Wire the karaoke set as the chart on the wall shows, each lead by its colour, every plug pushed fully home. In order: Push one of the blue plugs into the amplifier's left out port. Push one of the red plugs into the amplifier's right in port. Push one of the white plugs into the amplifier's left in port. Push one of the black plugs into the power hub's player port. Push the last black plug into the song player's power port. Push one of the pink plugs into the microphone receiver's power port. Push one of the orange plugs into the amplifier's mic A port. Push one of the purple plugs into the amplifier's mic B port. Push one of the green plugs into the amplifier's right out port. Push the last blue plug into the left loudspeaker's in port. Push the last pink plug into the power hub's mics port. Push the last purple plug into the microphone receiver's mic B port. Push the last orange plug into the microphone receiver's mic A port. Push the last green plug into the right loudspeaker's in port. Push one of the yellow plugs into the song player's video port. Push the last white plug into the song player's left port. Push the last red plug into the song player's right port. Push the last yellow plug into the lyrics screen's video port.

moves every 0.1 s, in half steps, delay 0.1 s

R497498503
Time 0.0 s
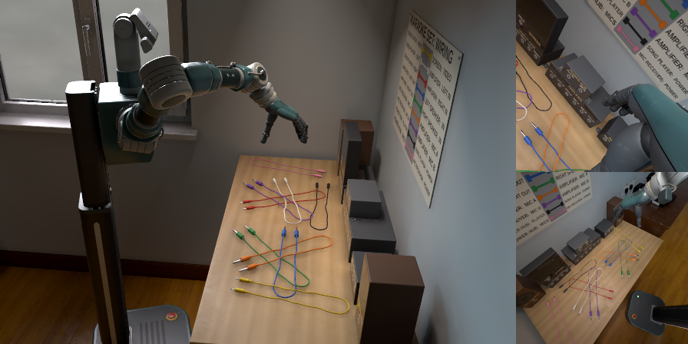C528 R520651589499600500597501524096t515488623i521606624m504606625r487607622l472604602e448586517

Rm500498500
Ri498500500m500481499r500489501l500498501
Ri496500500m500456485r500458494l502476507
R497500500i495500500m502445462r502437467l506446496
Rm502460457r503450448l507440468
Ri498500500m502483470l505463455
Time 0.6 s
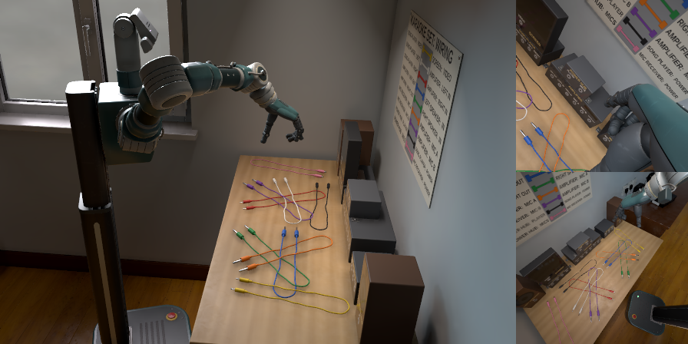C528 R520651589499600500597501524073t515488623i516604624m505547590r489542590l477549597e448586517

Rl501490465
Rm500499494l500500486
Ri500499500m500500495r500501495l500501494
R499504489504498501500t500506501i500494501
R504514469510498501500t500511501i500489501
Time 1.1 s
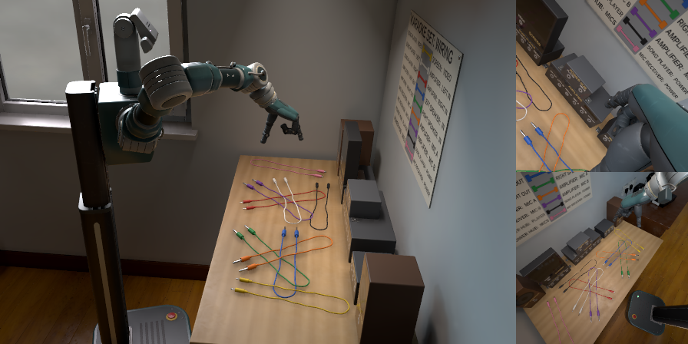C528 R520651588499600501597501525069t515489623i515603624m506543574r490540567l479539560e448587516

R511540446516496503500t500512501i500486498
R516574428520494505500t500511499i500486492
R519598423520494505500t500511493i500486484
R516606426519496503500t500513485i500489486
R514600434516496503500t500510484i501490491
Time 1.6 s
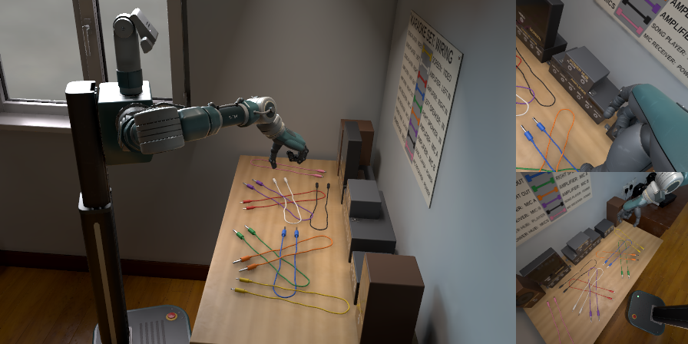C528 R525671571495598517596500529035t516510617i516578610m506543574r490540566l479539560e445615497

R513592441514496505500t501509489i502490497
R509566460510498504500t501511495i501494499
R502530483t501510498i500495500
Rt500503499i500497500
hold
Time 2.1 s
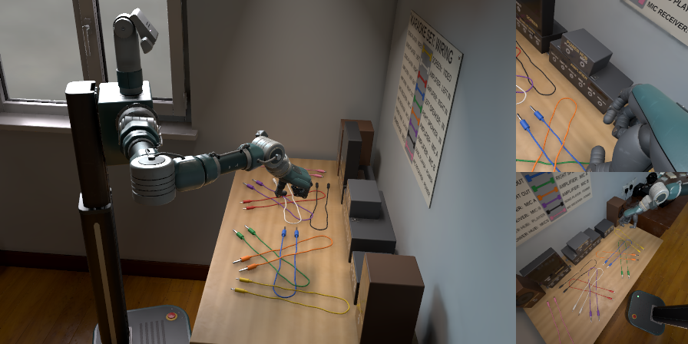C528 R527685562492596525595500530016t517525606i517568607m506543574r490540566l479539560e442634492

Rt500499500
Rt501503500
hold
R497496503t500502500i500497500
Rt500506498i501492497m500500498r500500497l500500498
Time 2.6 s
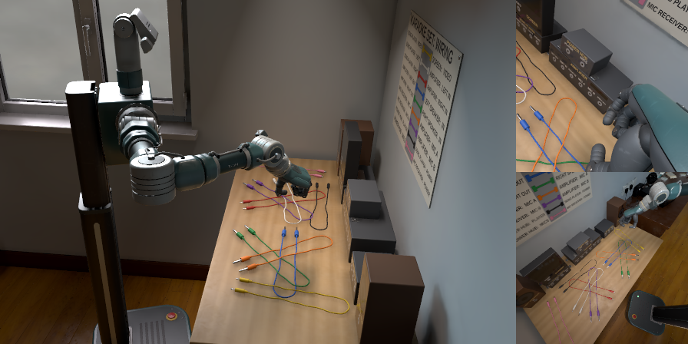C528 R527684562492597525595501530014t517526606i517567607m506543574r490540566l479539560e442634492

Rt500501500i500498500m500501500r500500499l501500500
Rt500500501i499503501m500500501r500500501
Rl500500501
Rm500500501r500500501 B500501500
B502507500
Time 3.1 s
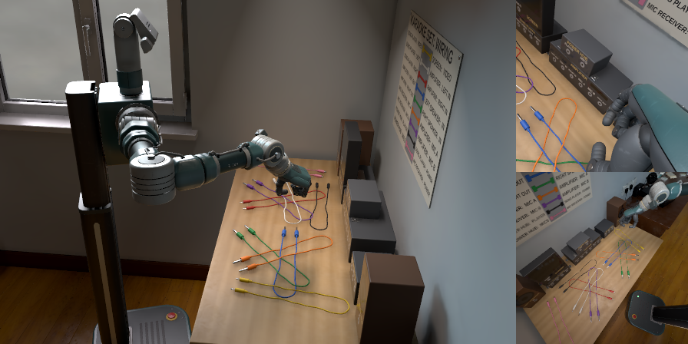C528 R526684562492597525595500530013t517527607i517567608m506543574r490540566l479539560e442634492

B505519500
B509532500
B513544501
B516553501
B517559501
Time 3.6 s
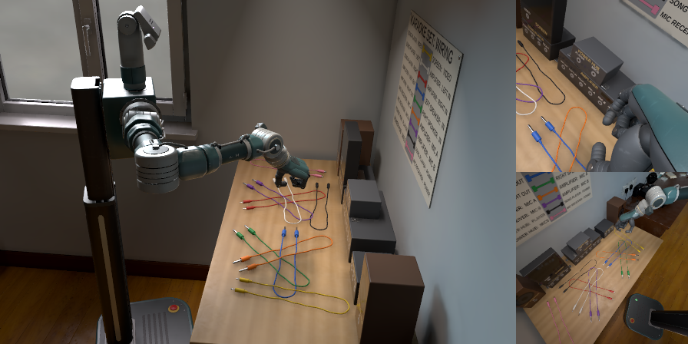C528 R527684581492597525595500531013t517527607i517567608m506543574r490540566l478539560e443632511

B518562501
B518563501
B517561501
B516557501
B514550501
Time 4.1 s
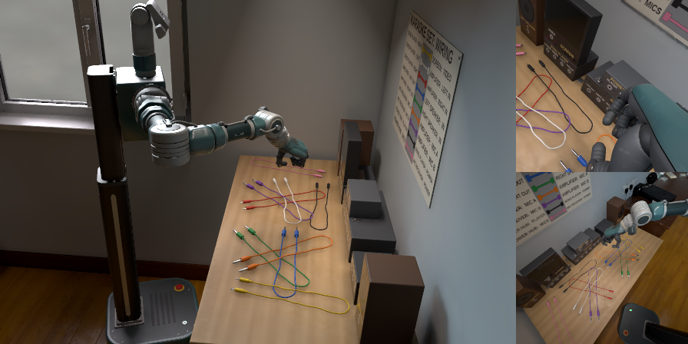C528 R528684615492597525595501531013t517527607i517567608m506543574r490540566l478539560e444634544

B511540500
B508528500
B505516500
hold
hold
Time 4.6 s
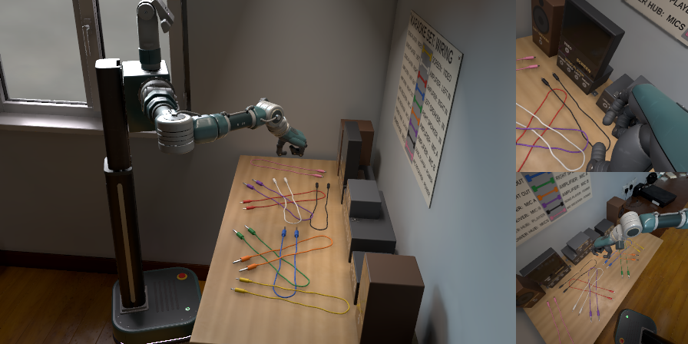C528 R529684629492597525595501531013t517527607i517567608m506543574r490540566l478539560e445635558

hold
hold
hold
hold
hold
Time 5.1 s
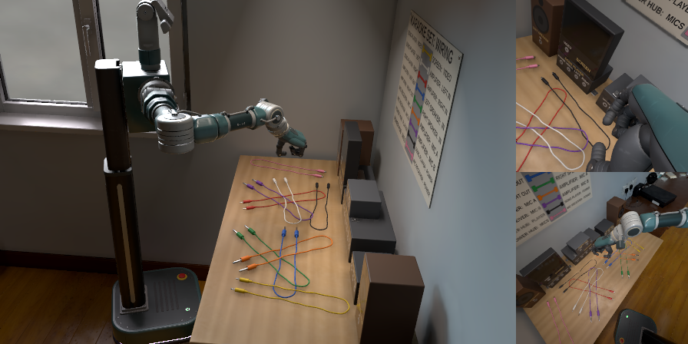C528 R529684629491597525595501531013t517527607i517567608m506543574r490540566l478539560e445633558

hold
R502532483504500501500
R507568463509498502500e481634494
R511594448513496504500e479642503
R511598443513496504500e476604508
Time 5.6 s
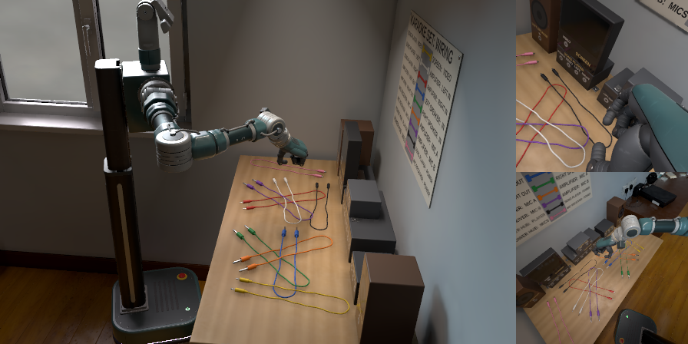C528 R531696622489595530595500532013t517527607i517567608m506543575r490540566l478539560e442653557

R511600446513496504500
R511602446513498504500
R513604447513498504500
R511604448513496504500
R510606456512496505500
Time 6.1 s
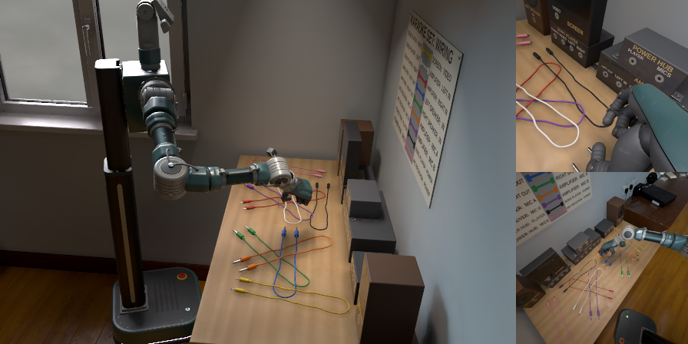C528 R534723608484590541594500535013t517527607i517567608m506543575r490540566l478539560e439674562

R507604463512496505500
R503584476
R499560489503500500500
R498528496
hold
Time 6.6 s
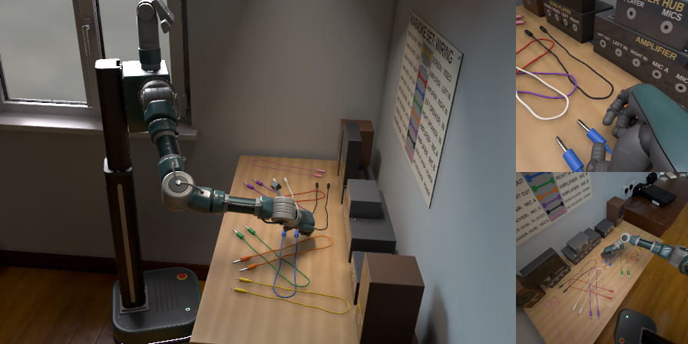C528 R535742602481586547593500537013t517527607i517567608m506543575r490540566l478539560e442687570

hold
hold
R500514506500506500500
R502528510500510500500
R500536508500508500500
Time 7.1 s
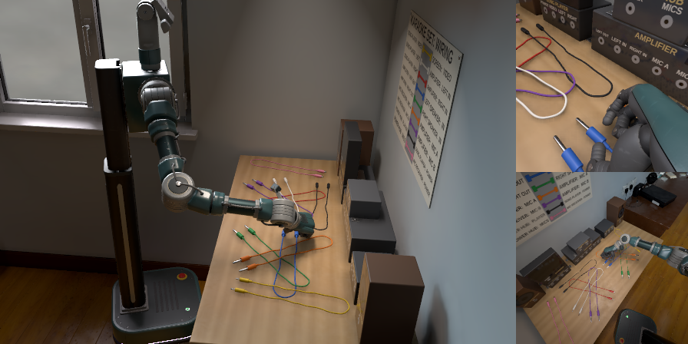C528 R536745603483586547594500534013t517527607i517567608m506543575r490540566l478539560e442688571

R500532506
R499526501500502500500
R497520503
hold
hold
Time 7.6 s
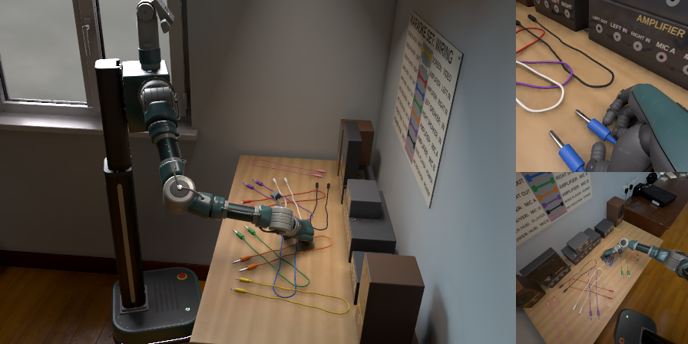C528 R536751604484586548595500532013t518528606i517567608m506543575r490540566l478539560e442691573

Ri500499500
Rt500504500i501496500
R496500502t500505500i501495500
R496496502i501495500
Ri500495500
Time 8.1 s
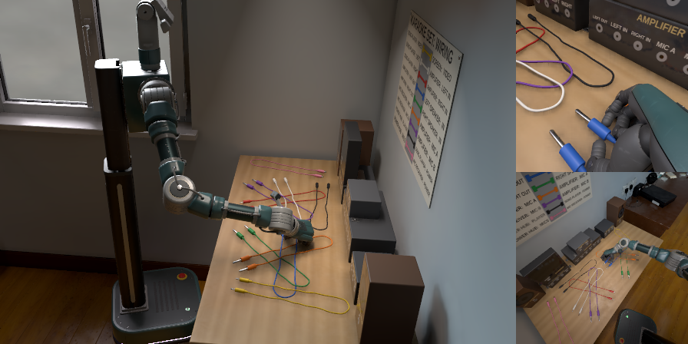C528 R536751604484586548595500532007t518531606i518563608m506543575r490540566l478539560e442691573

Ri500495500
Rt500499499i500498499
Rt501508496i502492495m500500497r500500498l500500498
Rt502516491i503486490r500500497l501500497
Rt502518490i503484489m500500497r500500497
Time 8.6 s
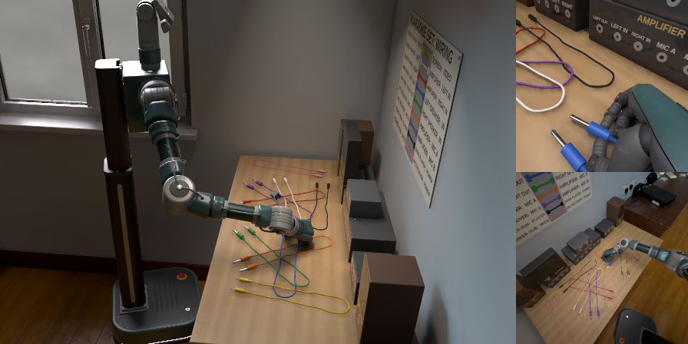C528 R536750604484586548595500532002t518534605i520558606m506544572r490540565l479539558e442691573

Rt502518491i502483490m500500497r500500497l501501497
Rt503518492i502482490m500500497r500500497
Rm500500497r500500497l500500498
R499498501t503517491i503481488m500500497r500500497l500500498
R499490501
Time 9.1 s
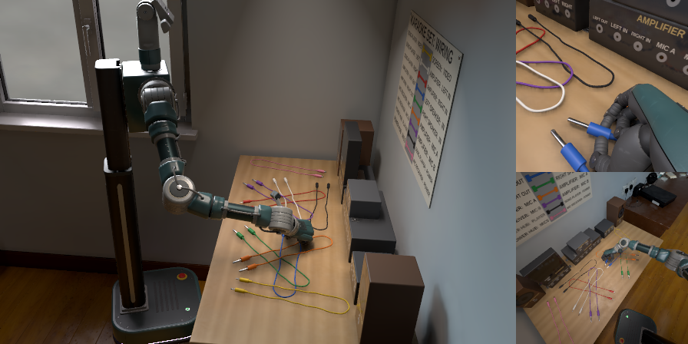C528 R536750604484586548595500532001t517535605i518558608m506544567r490540560l479540554e442691573

R497478503499502499500t503518490m500500497r500501497l500501498
R499446507499514499500e484466470
R502414515500528500500
R504408525500540500500m500501498r499501499l500501499
R505426534500548500500e477440463
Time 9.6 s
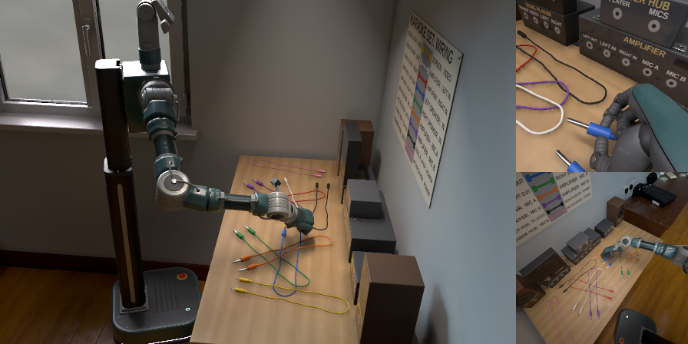C528 R537736606493587549599500514001t517535605i519558608m506544564r490541557l478541552e437680564

R506446541501552501500e481480485
R511456542503554500500r500501499l500500499e483526509
R514466542503556500500e490560529
R515474540500558500500
R516482542500558500500
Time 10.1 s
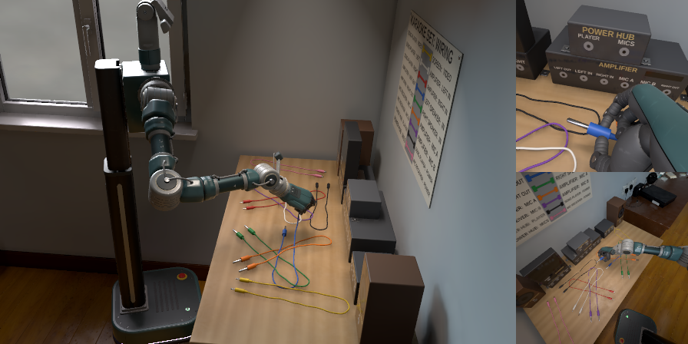C528 R541725616516587547594501466001t517535605i519558608m506545563r490542556l478542551e434687567

R518488540500558500500
R519496541500556500500
R521500543500556500500
R522506544500556500500
R523510543499556501500
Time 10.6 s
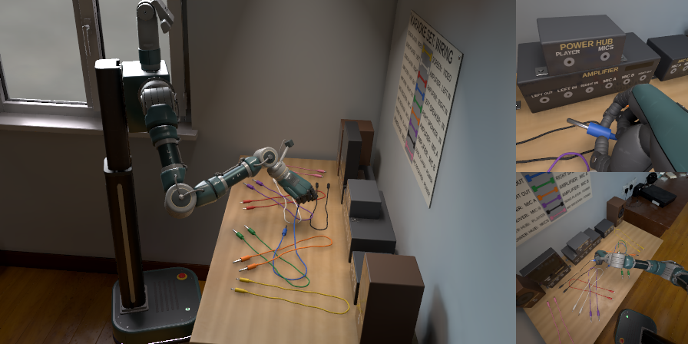C528 R548724626538586534566500425001t517535605i519558608m506545563r490542556l478542551e444706588

R526518543499556501500
R529522542499556501500e562528602
R532530542499556501500e563516603
R537536539499556501500
R544548535500556500500
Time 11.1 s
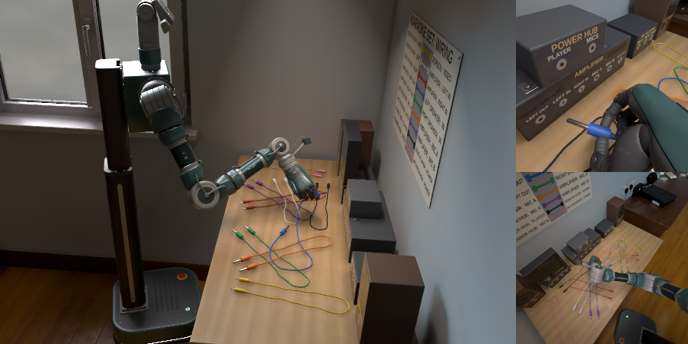C528 R557730636549587511521500402001t517535605i519558608m506545563r490542556l478542551e459713616

R553558531500554500500
R548558522499538501500
R537548512499518501500t505517491i504481487r500501500
R521530503
R508510500
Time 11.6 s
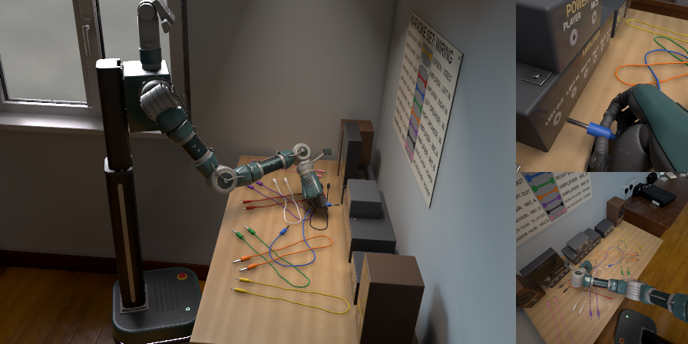C528 R568743640549587496492500400001t518535605i518558607m506545563r490543556l478542551e470709634

hold
hold
hold
hold
R501500501500494500500
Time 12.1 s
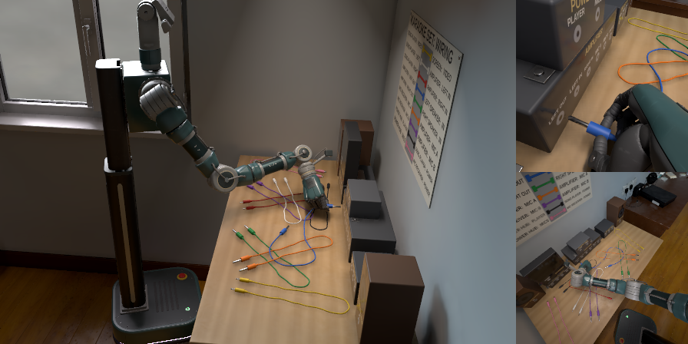C528 R568743640549587496493500400001t519535605i518558607m506545563r490543556l478542551e470709634

R506500503500488500500
R507500501500490500500
R507498501
R507498501
R507498501
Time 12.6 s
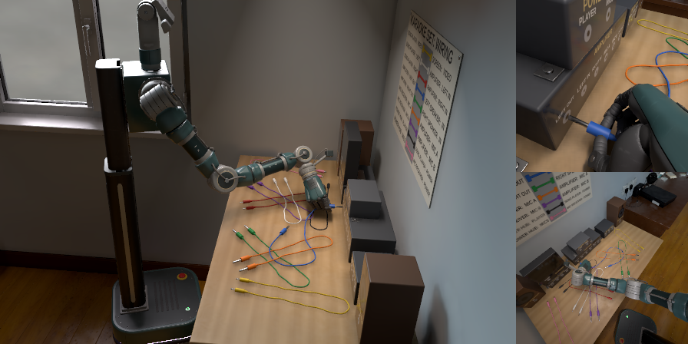C528 R571744640549587499499500400001t519535605i518558607m506545563r490543556l478542551e471709633

R506496500
R506496500
R503498500
hold
hold
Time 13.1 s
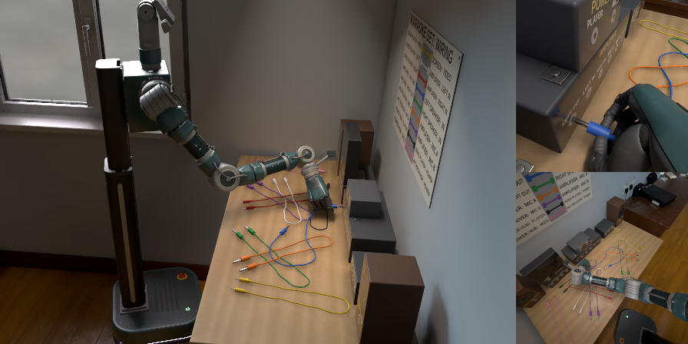C528 R572743640549587499499500400001t519535605i518558607m506545563r490543556l478542551e472708634

R503496500
R510496498
R514496499
R516496501
R516496501
R514498499
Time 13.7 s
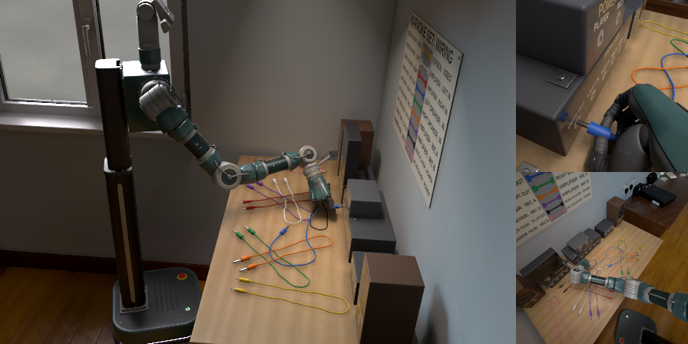C528 R575743639549587499499500400001t518535605i518558607m506545563r490543556l478542551e474706635

R511496502
R512496505
R512496505
R513496506t503517492i504481486
R517496505
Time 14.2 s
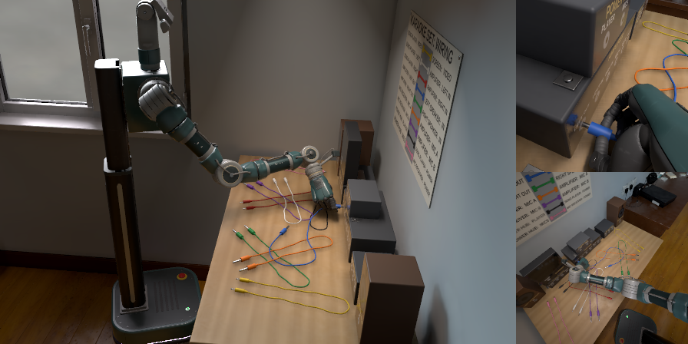C528 R576743639549587499498500400001t517535604i518558607m506545563r490543556l478542551e475705636

R523496502500498497500t503517491i504481488
R524496500500498494500
R520494502500498492500
R514494502
hold
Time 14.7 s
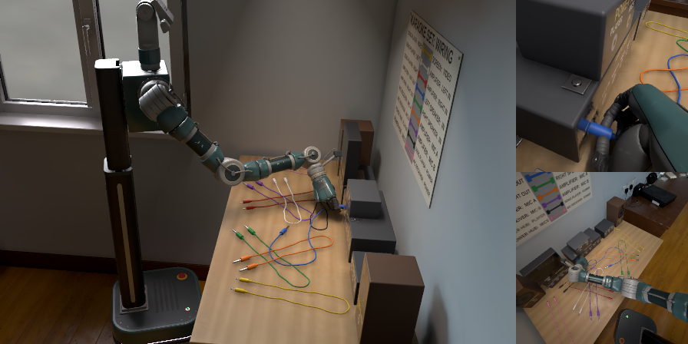C528 R579743639552585499498500400001t516536604i518559607m506545563r490543556l478542551e476704636

hold
R504496501t502509496i502489495
R496498502t501500500i500499500
R496500502t500499500i500501500e498500490
R496498502t500498501e502498491
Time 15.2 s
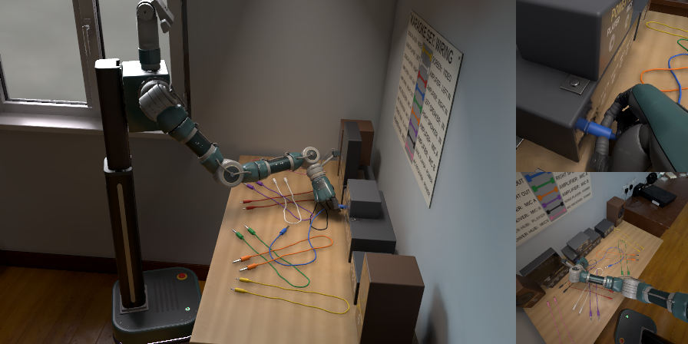C528 R579743639553585499499500400003t517535604i518561608m506545563r490543556l478542551e476705635

R490488502t499497501i500501499
R480474504500496500500t500497500i500501499
R466460505500478500500t500494500i499506499m500499504r500499502l500499503
R455454505500458500500t500496501m500498507r500498506
R449460505500448500500t501497501m500498507r500499505l501498506
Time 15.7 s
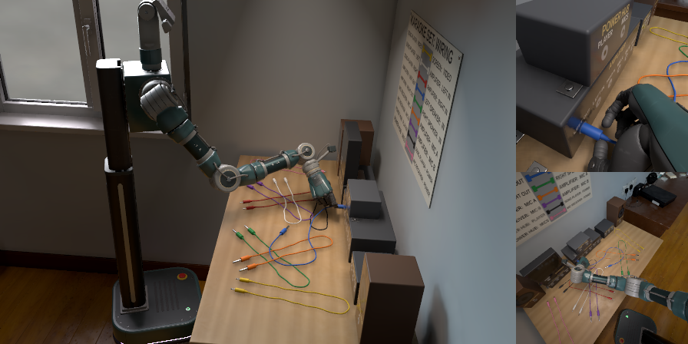C528 R573736640552585507514500401011t516528605i517566607m506543567r490541559l478541553e469709627

R452468508500444500500i500500501m500500506r500499503
R454476509499444501500m500501504r500500502l500500503e453506415
R454478509500444500500m500501503r500500502l500500502e456496412
R454482509500444500500r500500502e456488415
R454484509500444500500r500500502
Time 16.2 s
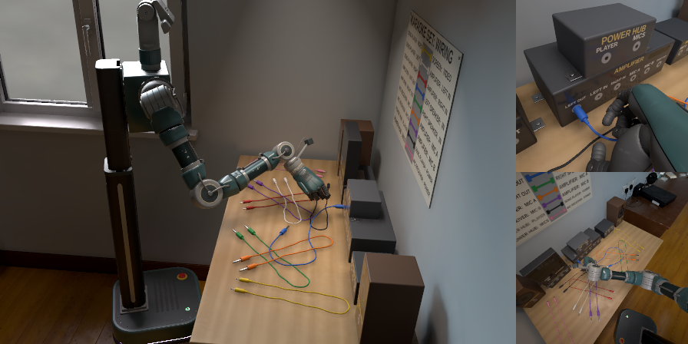C528 R560730643542585531560500420012t517527606i517566608m506543574r490541563l478539558e456711605

R457486509500444500500r500500502l501500501
R455486511500444500500
R455488511500444500500r500499501
R455490511500444500500r500499501
R457492509500444500500e483438426
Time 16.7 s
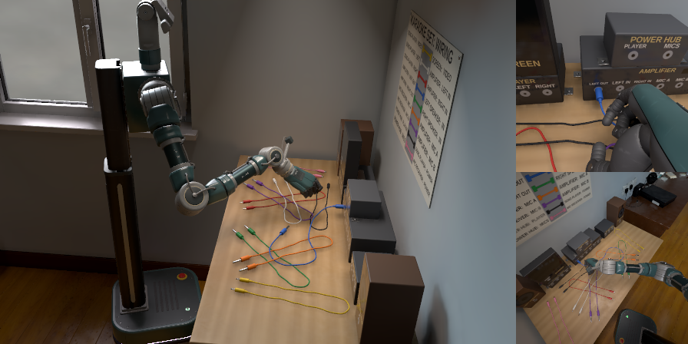C528 R548727646521586547591500459012t517527606i517566608m506543574r490540566l479539559e448702585

R457494509500444500500
R457496509500444500500
R458498511501444501500
R458498511499444501500
R459498509500444500500
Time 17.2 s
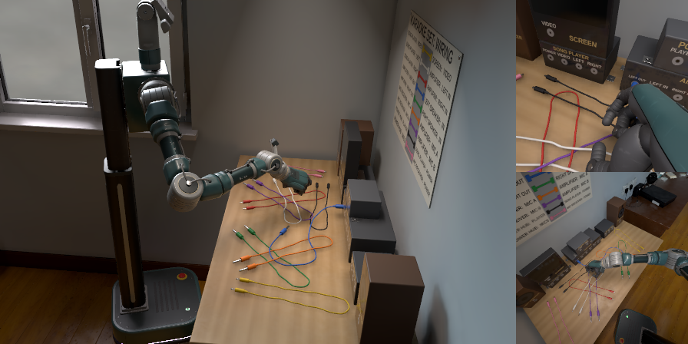C528 R535726649495586551600500509012t517527606i517566608m506543574r490540566l479539559e447686571

R459498509500444500500
R459500509500446500500
R460502512500446500500
R458502514500444500500
R458502514500444500500
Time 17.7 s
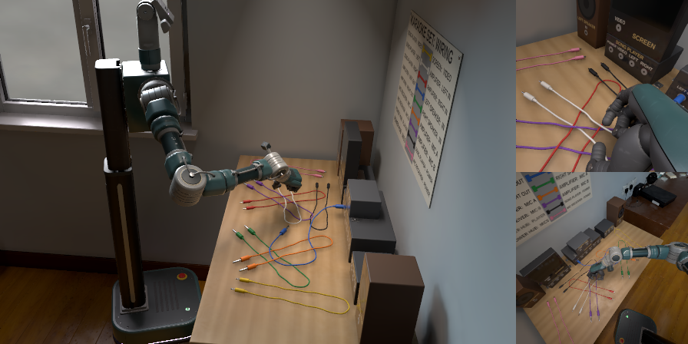C528 R524727651472586542583500556012t517527606i517566608m506543574r490540566l479539559e450681570

R458504514500444500500
R458508514500444500500
R460508512499444499500
R460508512499444499500
R460508512500444500500
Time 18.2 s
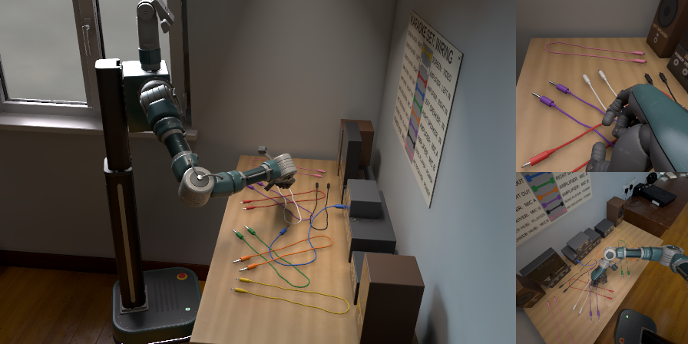C528 R513729653455586523546499589012t517527606i517566608m506543574r490540566l479539559e456686576

R460512512499444501500
R461514513497444500500
R461514513499444499500
R462516512500444500500
R465518512500444500500
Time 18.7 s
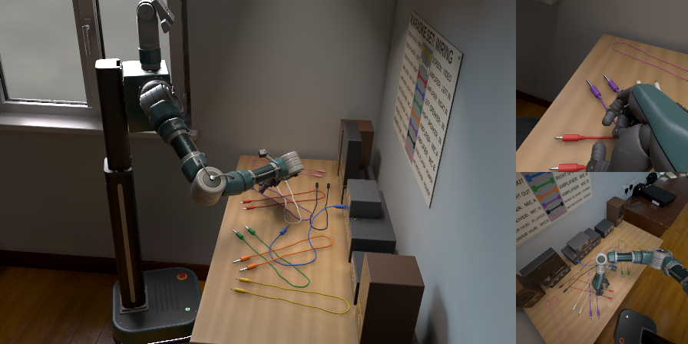C528 R503732655450586498496500600012t517527606i517566608m506543574r490540566l479539559e464690585

R467522513499446499500
R468524512499446499500
R469528510500448500500
R476534508500462500500
R485536505499478499500
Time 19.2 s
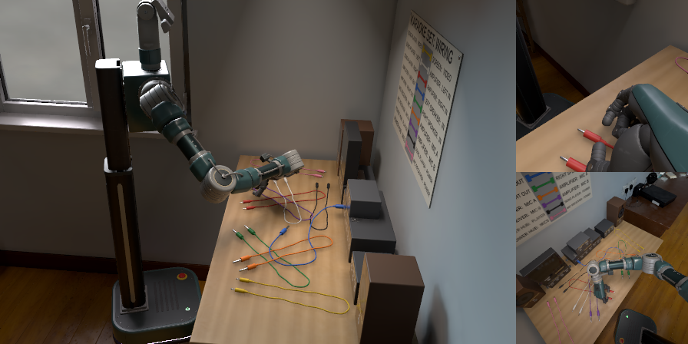C528 R496740657456587477453499588012t517527606i517566608m506543574r490540566l479539559e470694595

R490524502
R494508503500498500500
hold
hold
R493512505500486500500e515494511
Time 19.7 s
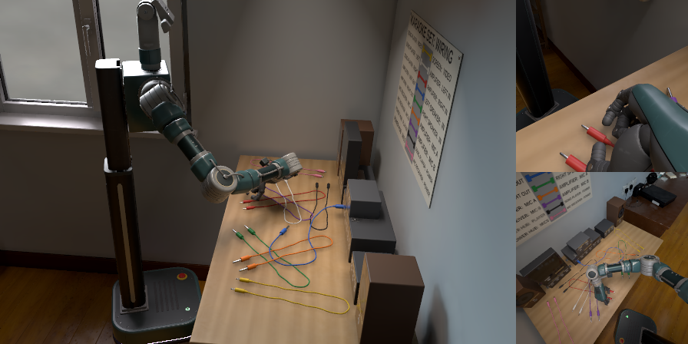C528 R495743657457587475449500586012t517527606i517566608m506543574r490540566l479539559e470695597

R490524508500472500500e525492520
R492526506500476500500e521496519
R494524503499488499500
R496522502
R496520502
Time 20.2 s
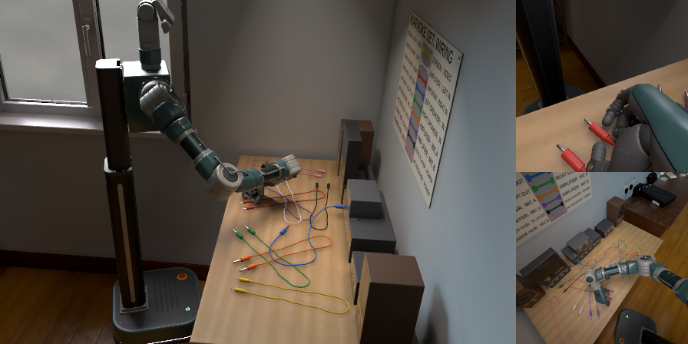C528 R493749657461587468437500577012t517527606i517566608m506543574r490540566l479539559e474695601

R499512501
hold
Rt500500501
Ri499501500
Rt500502500i500497500
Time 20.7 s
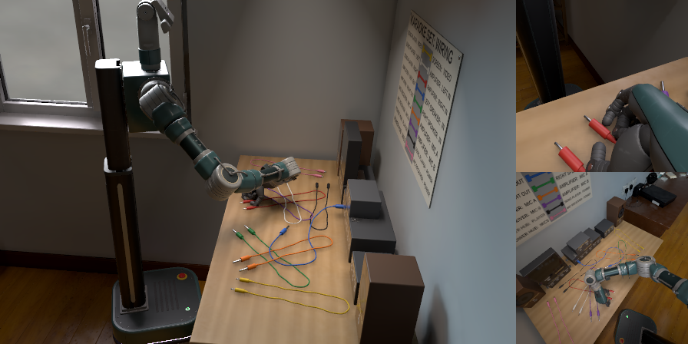C528 R493750657461587468437500577012t518528606i518566608m506543574r490540566l479539559e474695601

R497500500t500505500i500495500
hold
R497498500i501495500
Ri501495500
Rt500501500i501495500
